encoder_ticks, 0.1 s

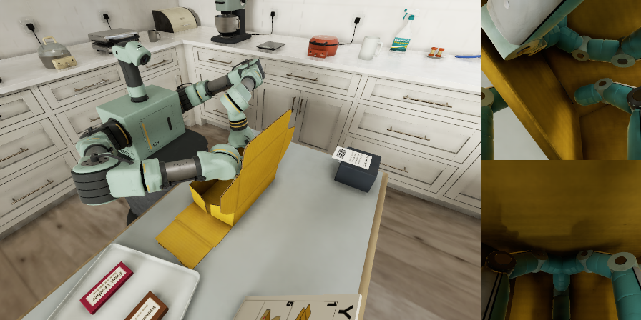R joints 110 28 -107 86 -58 56 62, 561 13 22, 6 70 -71, -83 43 35, 0, tips 0 -5 131, 4 5 132, -6 4 132. L joints 117 20 -98 99 -108 101 -49, 500 45 22, 21 -1 -98, -10 -100 -1, 32, tips 0 24 132, 21 -12 133, -21 -12 132. Torso joints 76. Base. Camera 812 -484 555, -41 64 -64, 84 54 -1
3304,2362,832,3023,1386,2685,2757,0,0,-5,131,4,5,132,-6,4,132,3375,2276,929,3177,818,3196,1490,32,0,24,132,21,-12,133,-21,-12,132,76,0,0,2048

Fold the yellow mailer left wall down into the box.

3294,2360,828,3028,1383,2670,2762,17,0,12,118,-16,-9,109,17,-10,109,3376,2274,929,3172,820,3198,1486,32,0,24,132,20,-12,133,-21,-12,132,76,0,0,2048
